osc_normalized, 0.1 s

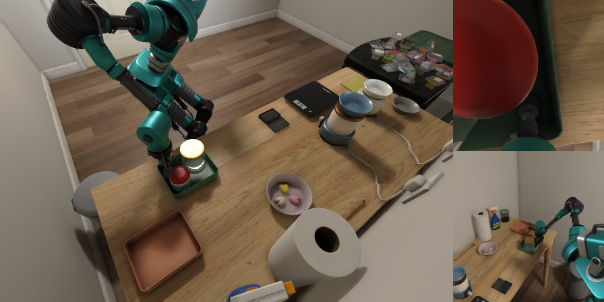R 165 -587 762, 8 -9 -99, -68 -74 1, 40. Camera 394 -907 1357, -8 60 -80, 98 18 3

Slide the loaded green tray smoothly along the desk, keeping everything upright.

[0.000, 0.000, 0.000, 0.000, 0.000, 0.000, -1.00]
